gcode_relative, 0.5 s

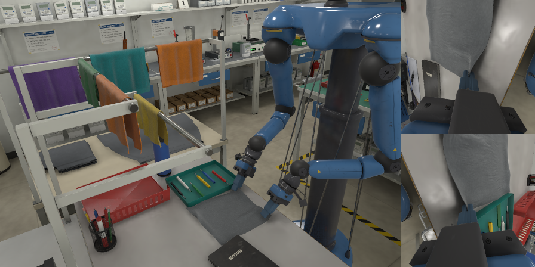R 370 -143 21, 63 8 -77, 77 -4 63, 2. L 384 55 21, 63 -15 -76, -77 5 -64, 2. Base. Camera 1057 674 834, -48 -76 -45, -83 56 -5

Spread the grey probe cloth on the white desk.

T1 G91 G1 X-15.1 Y0.1 Z0.9 A0.1 B1.5 C0.0 S2.4
T2 G91 G1 X-14.1 Y1.3 Z-0.2 A0.1 B1.2 C0.0 S1.6
